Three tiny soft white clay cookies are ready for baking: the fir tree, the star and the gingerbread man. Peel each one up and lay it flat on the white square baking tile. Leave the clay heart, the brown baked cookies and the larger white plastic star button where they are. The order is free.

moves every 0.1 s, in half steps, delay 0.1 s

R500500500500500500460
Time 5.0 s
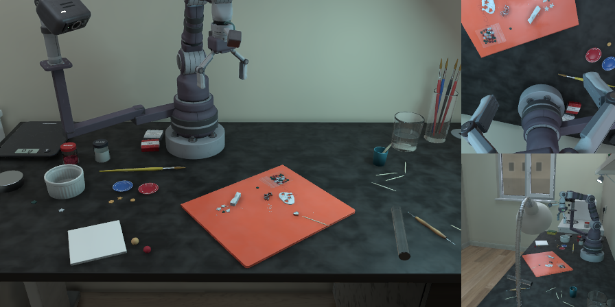C530 R495590477500600500416500447092e479550522

R500504500500504500460
R499512498500512500460
R498526492500528500500
R496542486500546500460
R497554479500562500460
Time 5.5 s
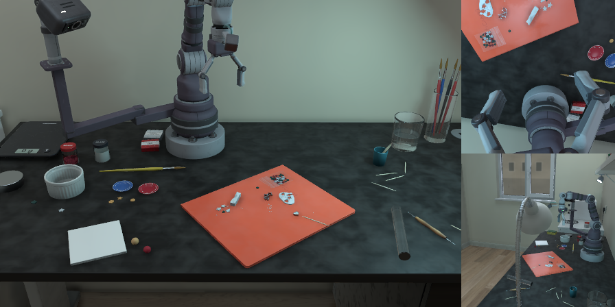C530 R494592476500600500411500454073e479550522

R496560474500572500461
R495560473500578500500
R497558472500580500500
R495558473500580500500
R495556473500580500500
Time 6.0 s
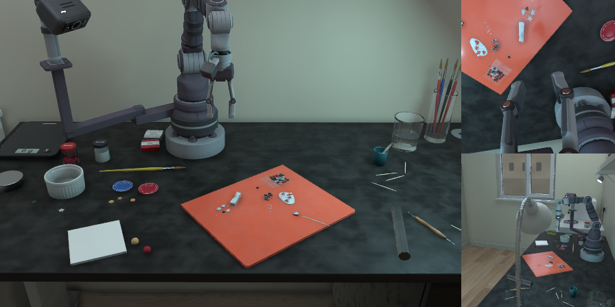C530 R494604471500600500400500505030e479552517

R495556473498580501500
R495554473498580501500
R496554474498580501500
R496554474500580500500
R497556476499580498500
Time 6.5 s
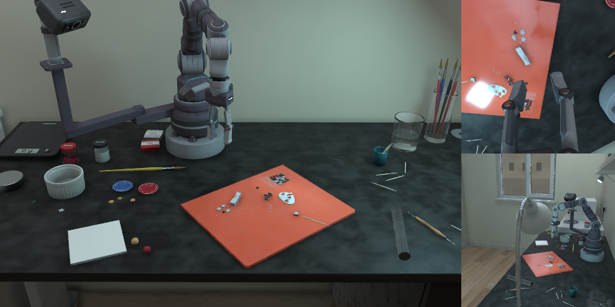C530 R493616466500600500419500558030e478556509

R497558476499580498500
R497560476500580500500
R498560478500580500500
R498564478500580500500
R501568478498580501500
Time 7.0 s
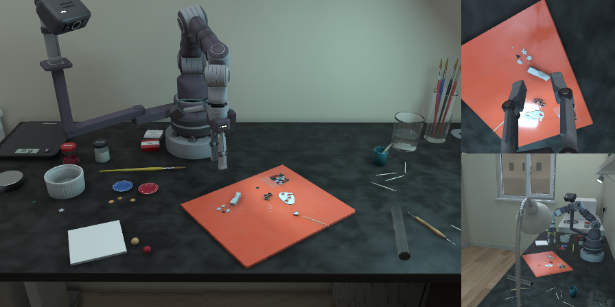C530 R492628461500600501464500593030e478562502

R501574478498578501500
R500578481500574500500
R499574487500558500500
R499562491500536500500
R500542496
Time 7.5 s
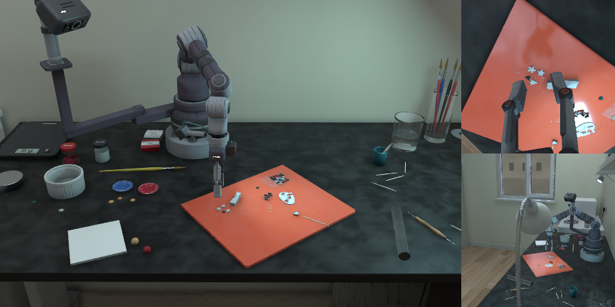C530 R492643457500600501514499599030e478572494

hold
hold
hold
hold
R502500499499508498500
R502500499500518500500
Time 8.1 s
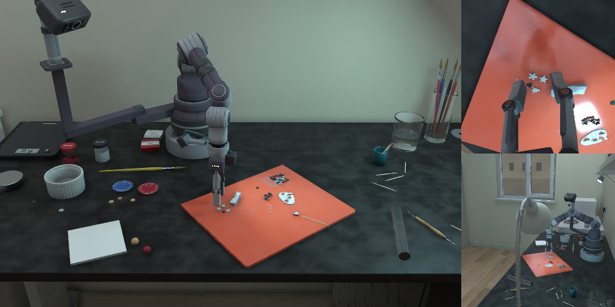C530 R492647456500600500518500598030e478575492

R502504499500530500500
R500506500500534500500
R501510502500536500500
R501512502500536500500
R503514501500530500500
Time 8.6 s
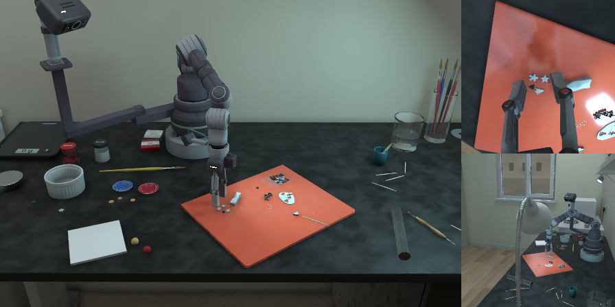C530 R492648456500600500538500593030e477576492

R500514500
R500514500
R500512500500502500500
R500510500
R500508500
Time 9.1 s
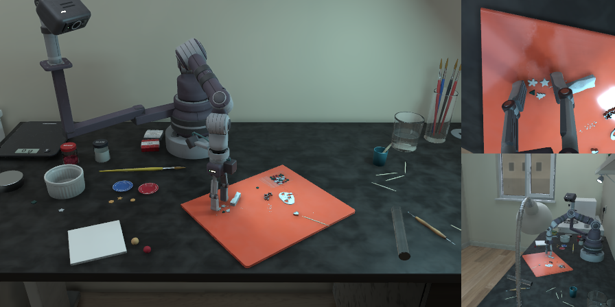C530 R493651456500600500548500588030e477578491

R500508500
R500506500
R500506500
R500506500
R500506500
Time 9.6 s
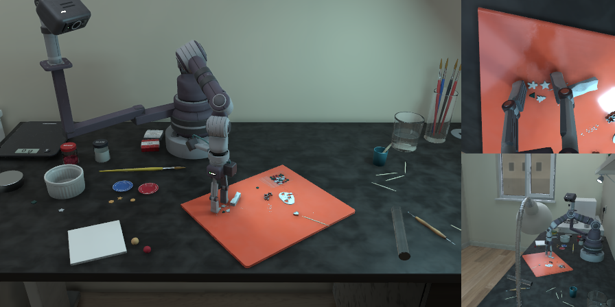C530 R493653456500600500548500588030e477579491

R500500500
hold
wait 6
R500500500500498500500
R499500503500490500500
R500500504500478500500
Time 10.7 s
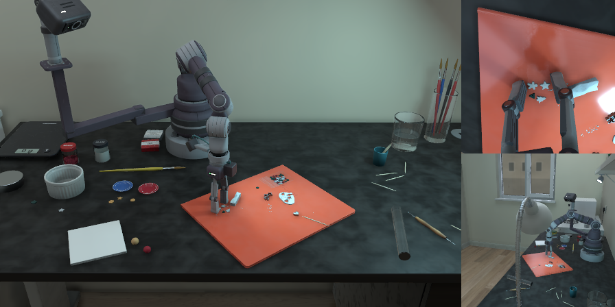C530 R493653456500600500547500588030e477579491

R500500507500468500500
R499500510500460500500
R498500508500460500500
R500500507500464500500
R500500504500476500500
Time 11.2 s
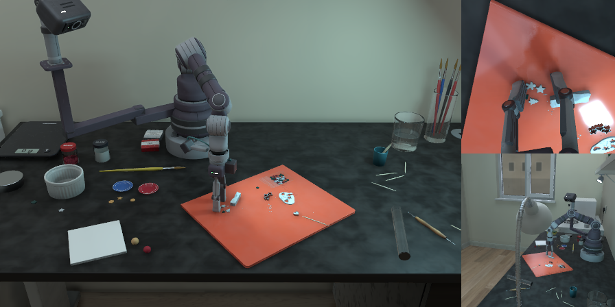C530 R492653458500600500525500597030e477578491

hold
hold
R500500500500500500486
hold
hold
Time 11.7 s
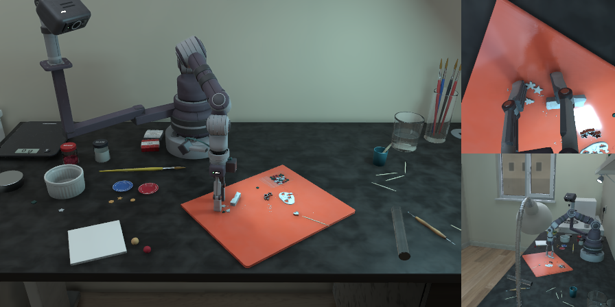C530 R492653458500600500518500598029e477577491

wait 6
R500500500
R502500499
hold
hold
hold
R500502500500500500494
hold
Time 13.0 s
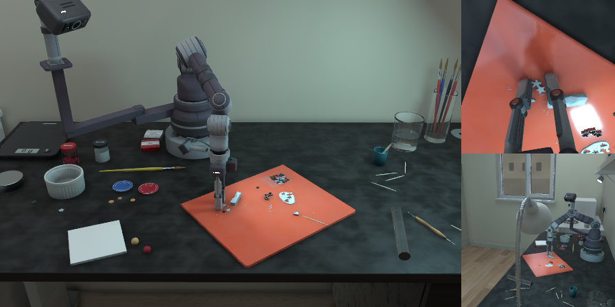C530 R493653458500600500518500598016e477577491

hold
hold
hold
hold
hold
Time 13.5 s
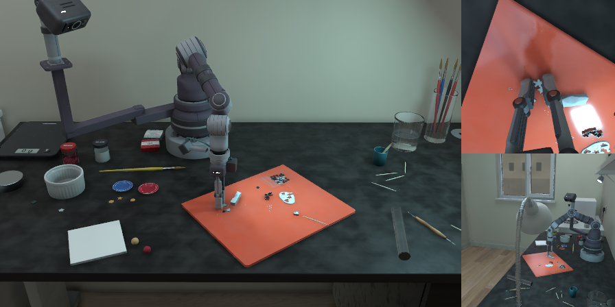C530 R493653458500600500518500598010e477577491

hold
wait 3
R500500500
R498498501
R497492499
R496486500
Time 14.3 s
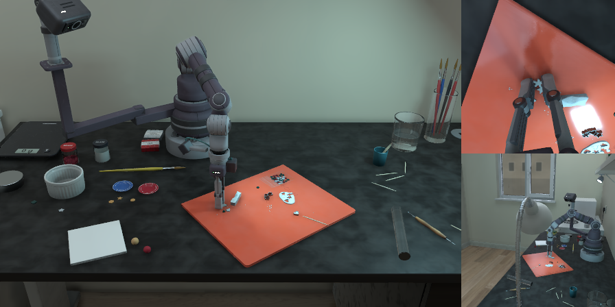C530 R493653458500600500518500598010e477577491

R497478499
R498476501
R498480501
hold
hold
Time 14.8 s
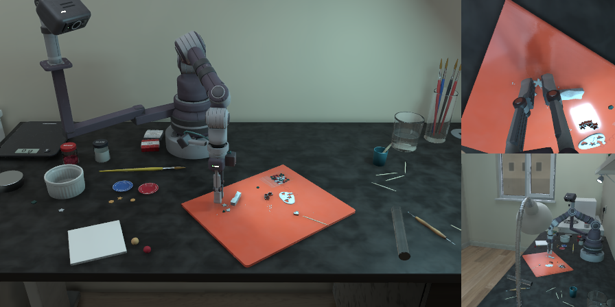C530 R492649458500600500518500598010e477574493

R500500500
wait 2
R492492495501494502500
R480484491500486504500
R451476480500470512500
R423474469500456516500
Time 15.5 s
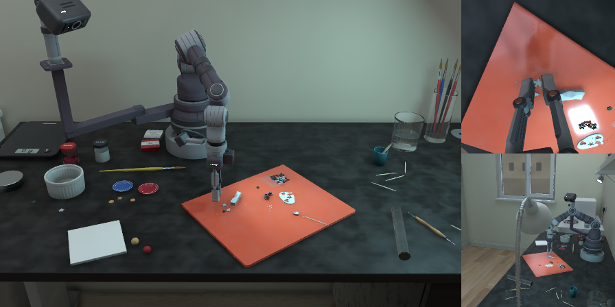C530 R490647457499600500514500599010e477574493

R399478460499442522500
R390482456498432524500
R386486456495428526500
R386490456493426527500
R384496457489426525500
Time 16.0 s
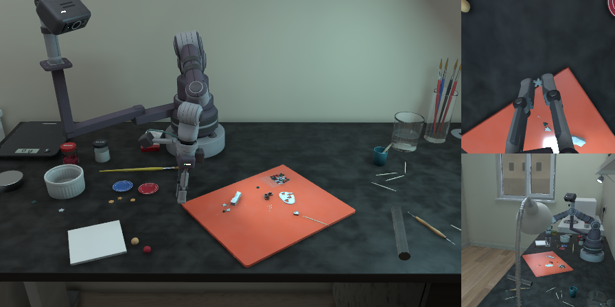C530 R470643449484599495471500596010e476574493

R383500456487426524500
R379506458485426521500
R377510457485426518500
R378520456487430513500
R384528457491438508500
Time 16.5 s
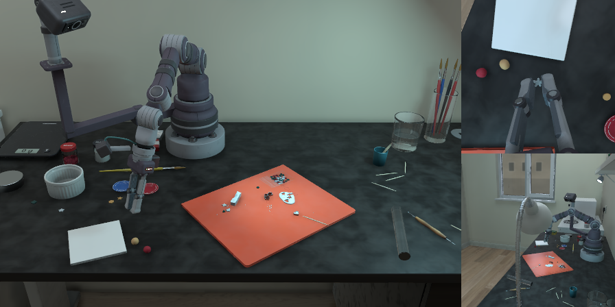C530 R445643440477594475427500568010e468575493

R409536468495456503500
R437540480
R468536489498490501500
R485526495
R496516498
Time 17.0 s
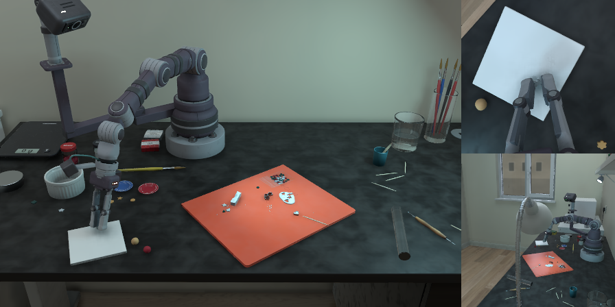C530 R430651435482593467412500548010e456589491

R500510500
hold
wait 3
R500500500500500500506
hold
hold
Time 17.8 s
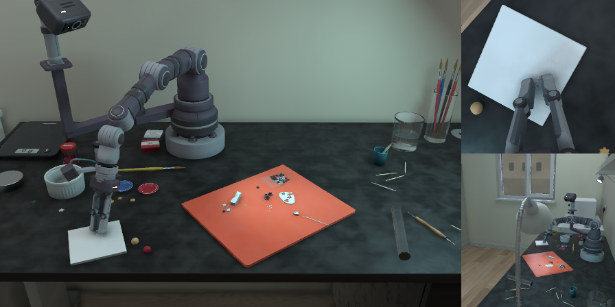C530 R430652435482593467412500548010e456591491

hold
hold
hold
R500498500
R500494500
R505484501500502500500
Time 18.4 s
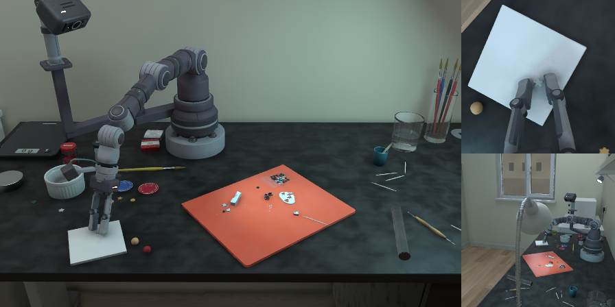C530 R430652435482593467412500548016e456591491

R517470506500506500500
R540460513502522499500
R573456524502542499500
R597462533504562495500
R609472538508572493500
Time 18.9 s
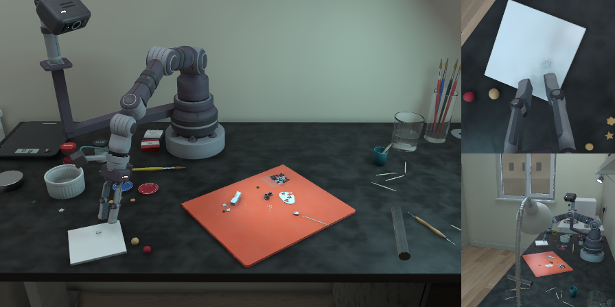C530 R437645437478593470420500560016e460582492

R609482538510578489500
R608490536511580484500
R605494535510580482500
R602498535508580479500
R600502536506578478500
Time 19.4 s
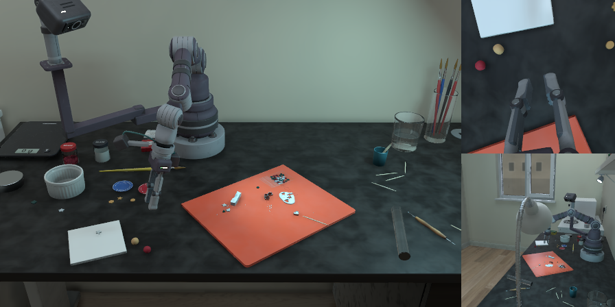C530 R459642445476596490463500593016e473576492

R600504538505578476500
R600508538503578477500
R602510539500578477500
R602516539497576479500
R602522539494572478500
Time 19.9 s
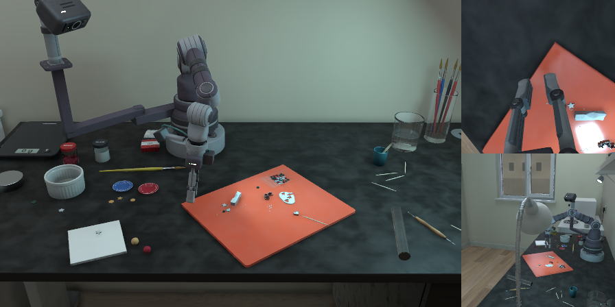C530 R480643452489599502518500598016e478576492

R588526534494560482500
R564528525495544487500
R537524515498526492500
hold
hold
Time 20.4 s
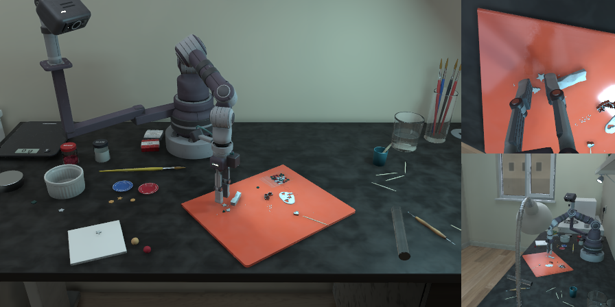C530 R494649458500600500551500586016e477576492

hold
hold
R502510499500496500500
R502518499500492500500
R500520500
R500518500
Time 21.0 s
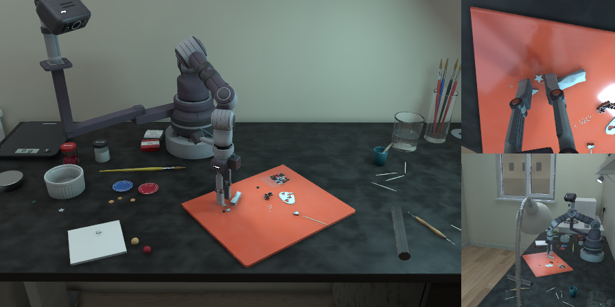C530 R495650458500600500550500587016e477577491

R500512500
R500508500
R500504500
hold
R500502500500500500493
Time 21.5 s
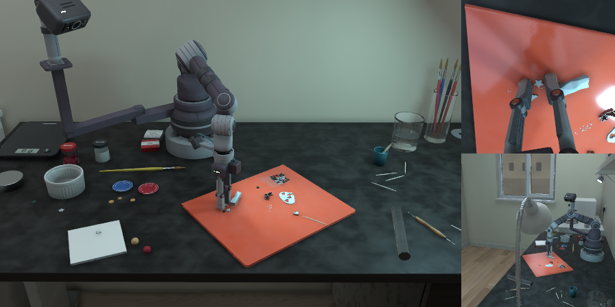C530 R495653458500600500548500587016e477579491

hold
hold
hold
hold
hold
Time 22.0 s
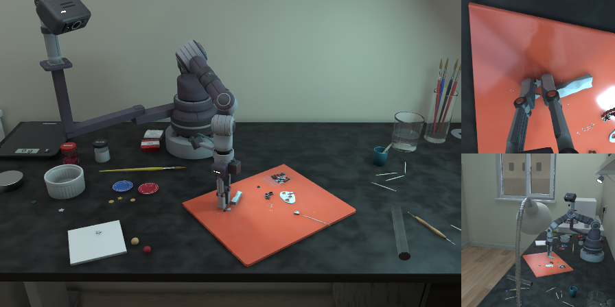C530 R495653458500600500548500587008e477579491

hold
hold
R500498500
R498496501
R498490501
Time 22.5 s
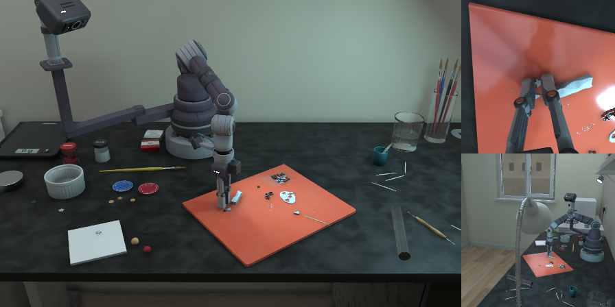C530 R495653458500600500548500587008e477579491

R498486501
R500480500
R500478500
R500482500
hold
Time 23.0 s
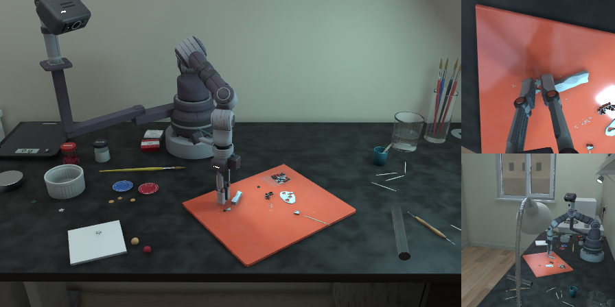C530 R495649458500600500548500587008e477577491

hold
hold
hold
R493492497501494502500
R483484491500484504500
R460476480503466510500
